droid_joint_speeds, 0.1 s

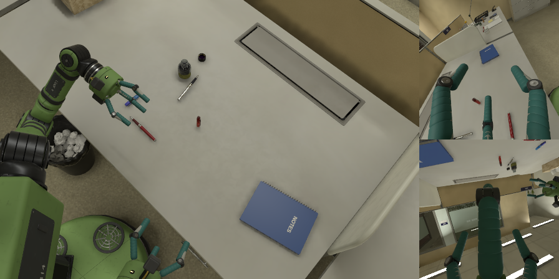R joints 45 24 -26 142 -117 81 -4, 395 29 299, 39 84 -38, -91 28 -32, 102. L joints -26 32 75 128 -65 86 -37, 311 381 251, 77 -57 -28, -60 -80 1, 82. Torso joints 622. Camera 454 -104 1103, 5 42 -90, 100 -2 5

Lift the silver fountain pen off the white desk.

[0.00, 0.00, 0.00, 0.00, 0.00, 0.00, 0.00, 0.00, -0.14, -0.01, -0.11, 0.11, -0.85, -0.32, 0.28, 0.29, 0.000]
